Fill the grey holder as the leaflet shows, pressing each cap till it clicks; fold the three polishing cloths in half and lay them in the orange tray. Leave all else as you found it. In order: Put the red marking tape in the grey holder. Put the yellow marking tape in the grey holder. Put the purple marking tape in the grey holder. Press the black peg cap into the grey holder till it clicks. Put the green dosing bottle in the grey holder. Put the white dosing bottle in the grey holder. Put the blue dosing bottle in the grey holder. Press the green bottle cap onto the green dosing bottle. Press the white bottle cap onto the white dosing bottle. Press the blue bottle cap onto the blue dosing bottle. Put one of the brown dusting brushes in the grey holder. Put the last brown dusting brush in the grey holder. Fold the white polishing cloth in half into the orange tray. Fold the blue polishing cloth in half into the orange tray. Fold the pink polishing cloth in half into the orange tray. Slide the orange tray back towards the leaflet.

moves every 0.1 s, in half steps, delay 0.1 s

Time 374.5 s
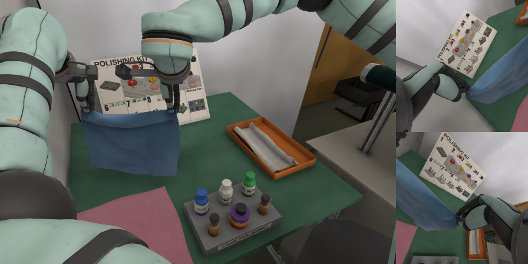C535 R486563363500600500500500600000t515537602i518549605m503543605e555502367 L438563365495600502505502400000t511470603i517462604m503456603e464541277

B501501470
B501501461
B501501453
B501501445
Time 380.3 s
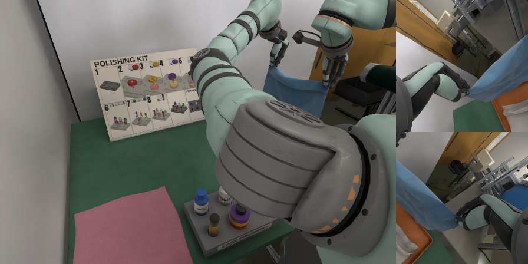C535 R590563398500600500583500556000t515538602i518549605m503543604e635504350 L565563439498600506421502439000t509469603i517463604m503455603e506543368

R453498472500506500500 L464498476500508500500
R450500471500506500500 L461500476498508501500
R452500470500508500500 L460498474498506501500
R455498471501508502500 L461498476500506500500
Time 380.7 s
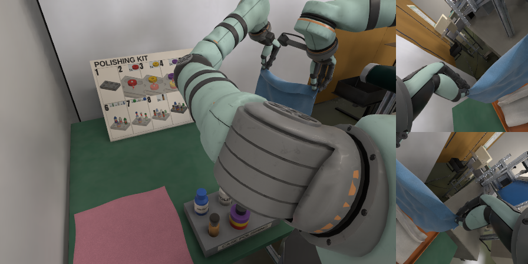C535 R577564392500600500586500551000t515538602i518549605m503543604e625504350 L555564434498600506417502444000t509469603i517463604m503455603e496545365

R457498474501506502500 L465498478499506498500
R462498478500504500500 L470498482497506500500
R468500479500504500500 L474500484498506501500
R473500480500504500500 L479498483
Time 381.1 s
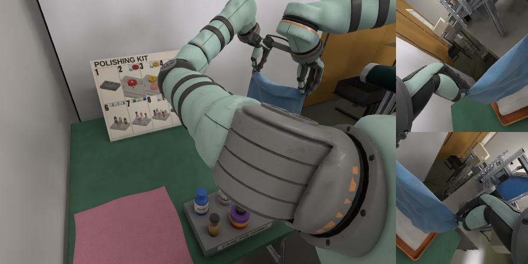C535 R569564387500600500588500548000t515538602i518549605m503543604e616505348 L548564430499600506415502448000t509469603i517463604m503455603e489547362

R479498483500504500500 L482498485500504500500
R481498487 L485496489500504500500
R485498489501502502500 L489498491
R491498491 L493498493
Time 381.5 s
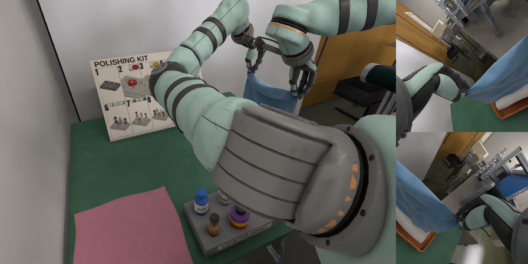C535 R565565385500600500589500546000t515538602i518549605m503543604e612505346 L544565429499600506414502449000t509469603i517463604m503455603e486547360

R497496495500502500500e495514503 L497496495500502500500
Re495512503 L499496496
hold
hold
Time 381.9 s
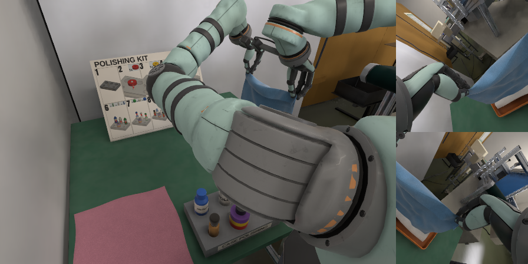C535 R564565385500600500589500545000t515538602i518549605m503543604e611507347 L544565428499600506413502450000t509469603i517463604m503455603e485548360

hold
hold
R502498496
L503496498
hold
